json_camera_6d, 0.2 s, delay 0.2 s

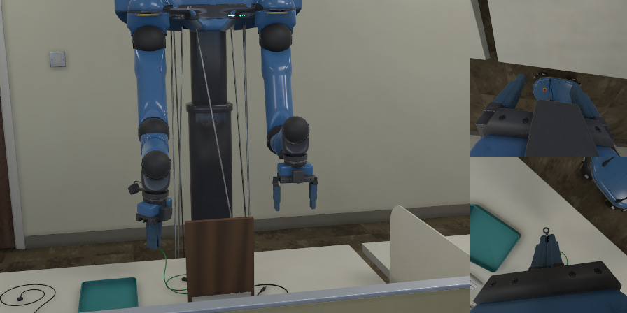R -220 234 1711, -6 96 28, 52 -21 83, 4. L 173 140 1832, 1 97 24, -99 4 -13, 94. Camera 719, -1 -97 -24
{"right": {"position": [-0.220, 0.234, 1.711], "rotation": [-0.854, -0.195, 0.482, 0.517, -0.205, 0.831], "gripper": 0.004}, "left": {"position": [0.173, 0.140, 1.832], "rotation": [0.132, 0.236, -0.963, -0.991, 0.044, -0.125], "gripper": 0.094}}

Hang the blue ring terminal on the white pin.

{"right": {"position": [-0.197, 0.201, 1.682], "rotation": [-0.977, -0.213, -0.020, 0.031, -0.234, 0.972], "gripper": 0.000}, "left": {"position": [0.173, 0.141, 1.832], "rotation": [0.132, 0.236, -0.963, -0.991, 0.044, -0.125], "gripper": 0.094}}
